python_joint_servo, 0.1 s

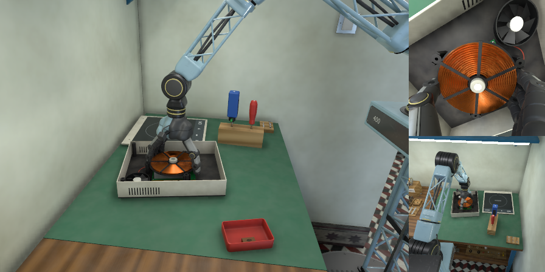R joints 11 53 3 91 -3 35 17, 787 -111 45, 3 1 -100, 92 -40 2, 150, tips 0 -85 176, 30 84 178, 0 88 177, -30 75 180. Torso joints 562. Base. Camera 685 741 557, 0 -90 -43, -100 -2 4
arm.servo_j([0.200, 0.922, 0.060, 1.594, -0.054, 0.603, 0.294])
arm.gripper.move(0.150)
arm.move_thumb(0.000, -0.085, 0.176)
arm.move_index(0.030, 0.084, 0.178)
arm.move_middle(0.000, 0.088, 0.177)
arm.move_ring(-0.030, 0.075, 0.180)
torso.move(0.562)
base.move(0.000, 0.000, 0.000)

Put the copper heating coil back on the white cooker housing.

arm.servo_j([0.200, 0.923, 0.060, 1.593, -0.054, 0.604, 0.294])
arm.gripper.move(0.152)
arm.move_thumb(0.000, -0.091, 0.177)
arm.move_index(0.030, 0.091, 0.178)
arm.move_middle(0.000, 0.092, 0.178)
arm.move_ring(-0.030, 0.089, 0.179)
